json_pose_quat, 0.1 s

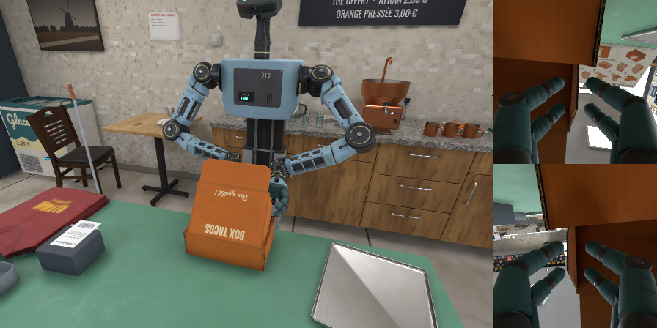R 451 -72 908, 98 -5 -17, 6 99 9, 23, tips 18 -20 131, 19 20 131, -19 20 131, -19 -20 131. L 452 143 907, 98 4 -17, -6 99 -8, 24, tips 18 20 131, 19 -20 131, -19 -20 131, -19 20 131. Base. Camera 1120 253 1364, -88 -25 -41, -29 96 2
{"right": {"position": [0.451, -0.072, 0.908], "rotation": [0.644, 0.053, 0.763, 0.013], "gripper": 0.023, "thumb": [0.018, -0.020, 0.131], "index": [0.019, 0.020, 0.131], "middle": [-0.019, 0.020, 0.131], "ring": [-0.019, -0.020, 0.131]}, "left": {"position": [0.452, 0.143, 0.907], "rotation": [0.643, -0.049, 0.765, -0.014], "gripper": 0.024, "thumb": [0.018, 0.020, 0.131], "index": [0.019, -0.020, 0.131], "middle": [-0.019, -0.020, 0.131], "ring": [-0.019, 0.020, 0.131]}, "base": [0.000, 0.000, 0.000]}

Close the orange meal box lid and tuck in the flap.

{"right": {"position": [0.414, -0.074, 0.926], "rotation": [0.620, 0.086, 0.777, 0.058], "gripper": 0.030, "thumb": [0.019, -0.023, 0.131], "index": [0.019, 0.024, 0.131], "middle": [-0.019, 0.023, 0.131], "ring": [-0.019, -0.023, 0.131]}, "left": {"position": [0.423, 0.157, 0.912], "rotation": [0.625, -0.066, 0.776, -0.046], "gripper": 0.040, "thumb": [0.018, 0.030, 0.131], "index": [0.019, -0.030, 0.131], "middle": [-0.019, -0.030, 0.131], "ring": [-0.019, 0.030, 0.131]}}
